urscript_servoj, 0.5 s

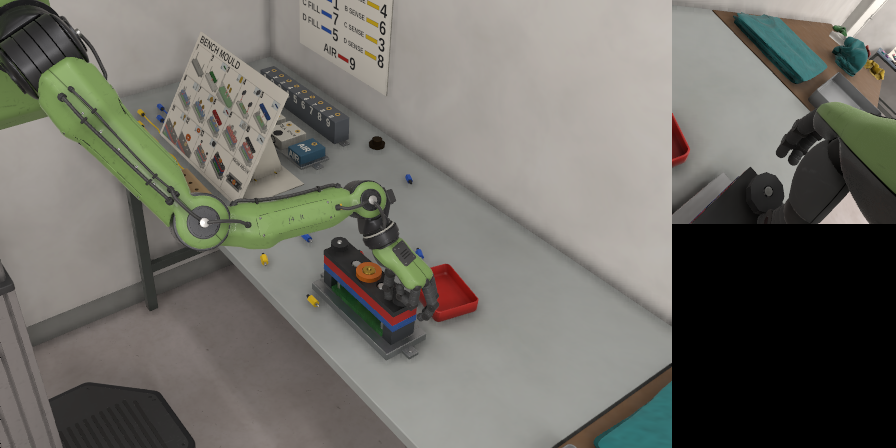R joints 22 36 65 -74 64, 514 -547 120, -1 0 -100, 28 -96 -1, 59, tips 15 5 124, 24 80 126, 6 80 125, -10 40 66. Torso joints 835. Base. Camera -232 -1293 1085, 49 63 -60, 80 -60 2
servoj([0.3866, 0.6210, 1.1377, -1.2945, 1.1101])
rq_move(97)
set_thumb([0.015, 0.005, 0.124])
set_index([0.024, 0.080, 0.126])
set_middle([0.006, 0.080, 0.125])
set_ring([-0.010, 0.040, 0.066])
set_torso([0.835])
set_base([0.000, 0.000, 0.0000])

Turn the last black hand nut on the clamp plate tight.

servoj([0.4545, 0.5978, 1.0460, -1.2088, 1.0078])
rq_move(139)
set_thumb([0.018, 0.016, 0.125])
set_index([0.024, 0.079, 0.126])
set_ring([-0.010, 0.040, 0.065])
